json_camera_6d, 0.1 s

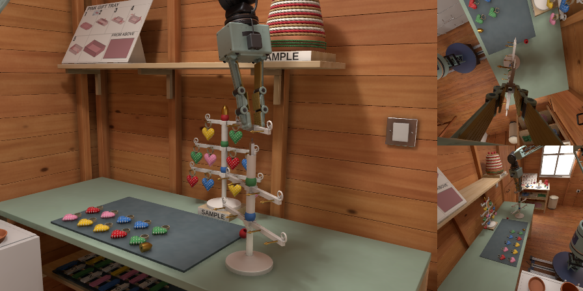R 88 -67 1027, 11 99 -6, 89 -7 44, 25. Base. Camera 510, 1 -98 -17
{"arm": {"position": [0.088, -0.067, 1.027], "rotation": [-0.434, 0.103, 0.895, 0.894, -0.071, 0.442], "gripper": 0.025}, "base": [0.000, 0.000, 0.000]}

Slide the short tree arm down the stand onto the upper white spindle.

{"arm": {"position": [0.088, -0.064, 1.028], "rotation": [-0.435, 0.103, 0.895, 0.894, -0.070, 0.442], "gripper": 0.012}, "base": [0.000, 0.000, 0.000]}
